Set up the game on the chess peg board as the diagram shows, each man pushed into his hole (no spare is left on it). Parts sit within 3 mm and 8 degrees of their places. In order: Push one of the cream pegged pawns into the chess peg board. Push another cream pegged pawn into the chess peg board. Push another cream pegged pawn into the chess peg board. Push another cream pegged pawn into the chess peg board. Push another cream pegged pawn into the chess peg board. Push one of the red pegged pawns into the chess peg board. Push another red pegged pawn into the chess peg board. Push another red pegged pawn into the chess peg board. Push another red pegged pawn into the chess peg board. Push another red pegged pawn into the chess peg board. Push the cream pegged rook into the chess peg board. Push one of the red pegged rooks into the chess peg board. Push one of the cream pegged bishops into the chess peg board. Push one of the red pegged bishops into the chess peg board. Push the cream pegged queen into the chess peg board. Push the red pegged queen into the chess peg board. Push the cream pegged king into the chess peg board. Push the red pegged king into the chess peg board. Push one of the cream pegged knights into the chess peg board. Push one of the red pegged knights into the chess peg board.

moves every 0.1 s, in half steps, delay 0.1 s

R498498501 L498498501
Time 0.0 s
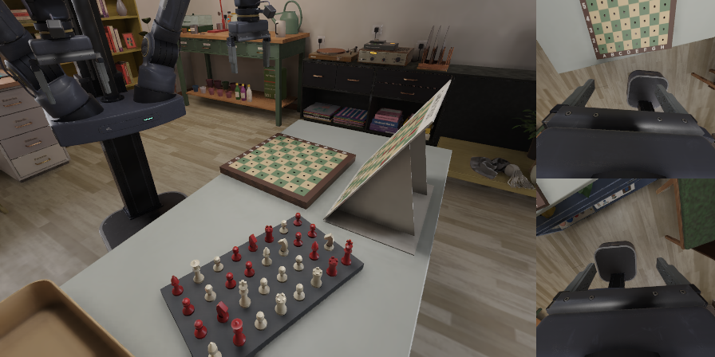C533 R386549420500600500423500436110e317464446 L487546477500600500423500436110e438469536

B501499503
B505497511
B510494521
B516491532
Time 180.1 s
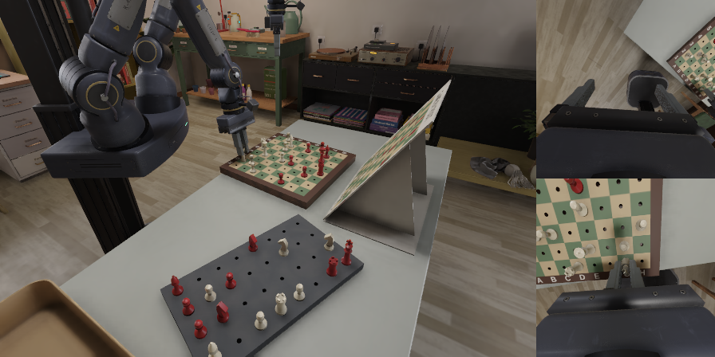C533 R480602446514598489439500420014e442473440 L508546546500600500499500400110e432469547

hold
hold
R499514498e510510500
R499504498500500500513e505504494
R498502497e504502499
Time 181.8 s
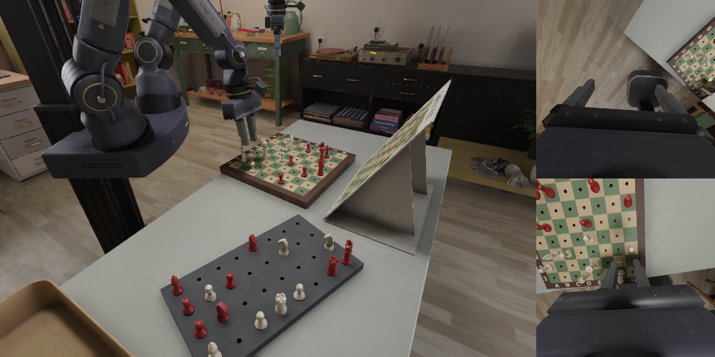C533 R488588432514598490439500420027e436467421 L509546546500600500499500400110e432469547

R555500403
R556500402
R556500402
R556500402
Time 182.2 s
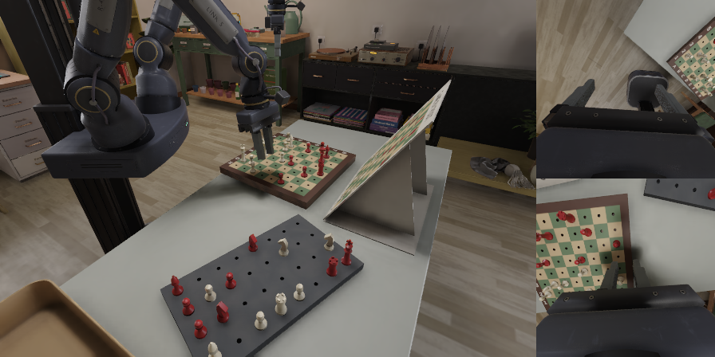C533 R500588412514598490439500420027e441470409 L509546546500600500499500400110e432469547

R556500402
R554500406
R554500406
R555500403
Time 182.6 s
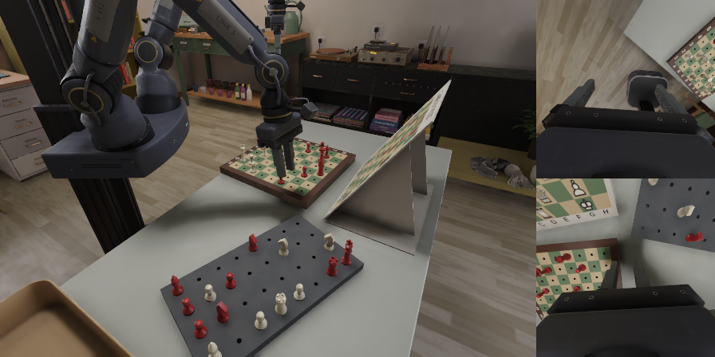C533 R513588388514598489439500420027e448478396 L509546546500600500499500400110e432469547

R556500405
R554500406
R553500405
R556500405
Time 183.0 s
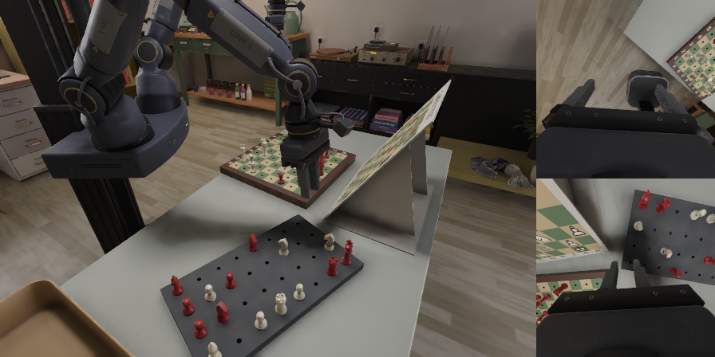C533 R524589370514598490439500420027e453486390 L509546546500600500499500400110e432469547

R555500408
R547504421
R536510433
R523516460
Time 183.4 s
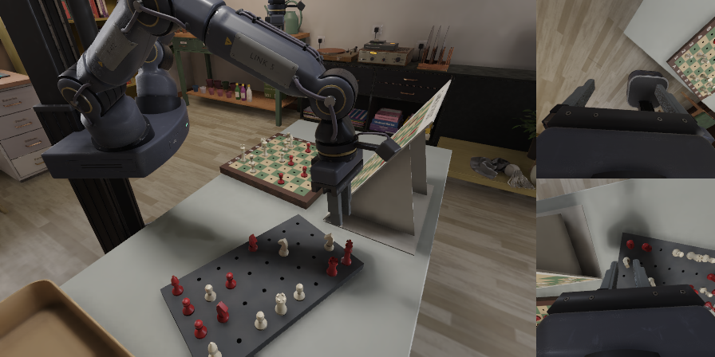C533 R537590349514599490439500420027e461504380 L509546546500600500499500400110e432469547

R510518483
R502512496
hold
R498500501
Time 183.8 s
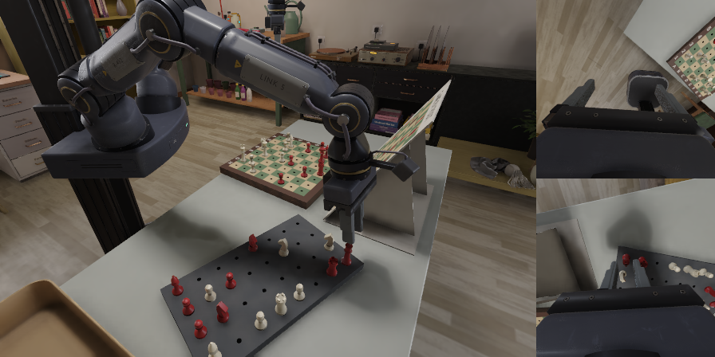C533 R539593345514598490439500420027e463508379 L509546546500600500499500400110e432469547

R498498501
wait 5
R498498504
hold
hold
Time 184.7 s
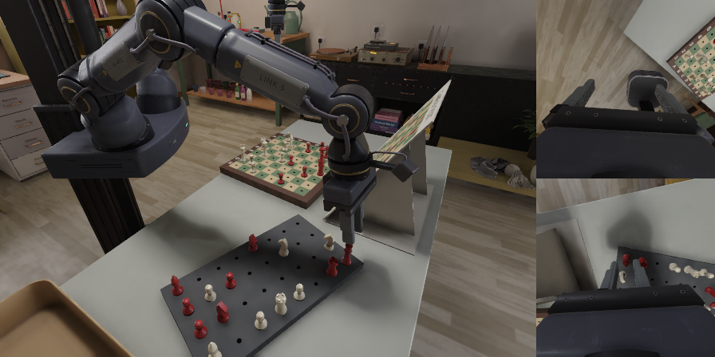C533 R539593345514598489439500420027e463507380 L509546546500600500499500400110e432469547

hold
R497512500
R496530501
R497544502
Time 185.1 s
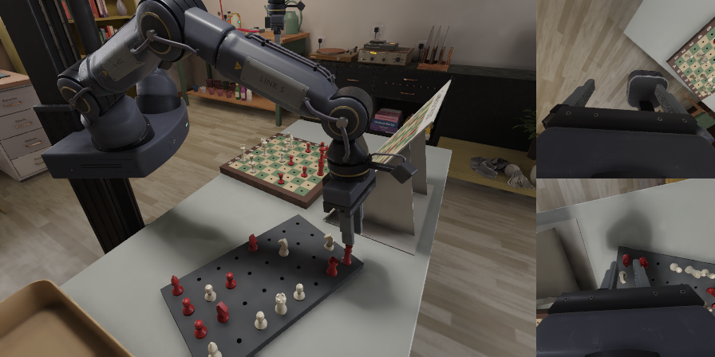C533 R539595345514598489439500420027e463508380 L509546546500600500499500400110e432469547

R497548502
R497536500
R497520500
R498506501
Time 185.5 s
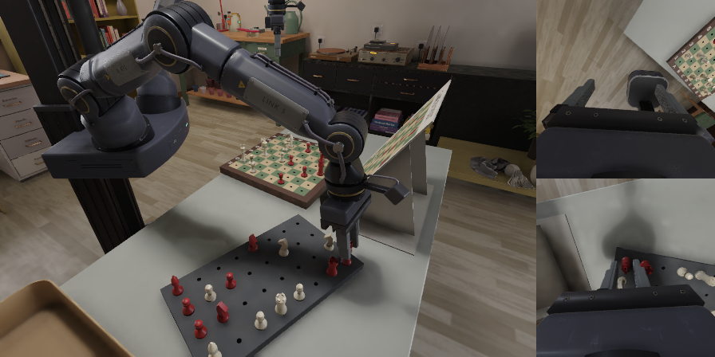C533 R539604345514598489439500420027e465513379 L509546546500600500499500400110e432469547

hold
hold
R498498501500500500473
hold
hold
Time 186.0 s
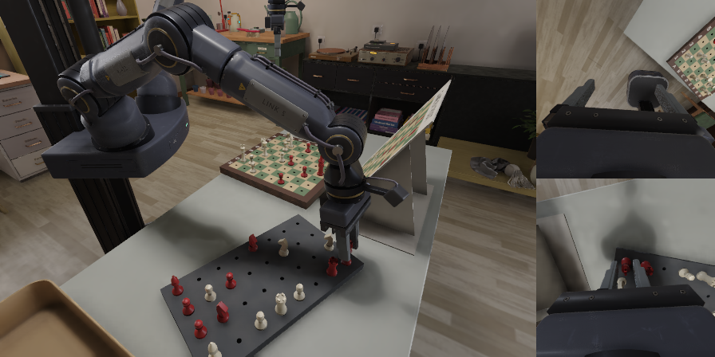C533 R539605345514598489439500420021e465513379 L509546546500600500499500400110e432469547

hold
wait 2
R498496501
R498486501
R498472501
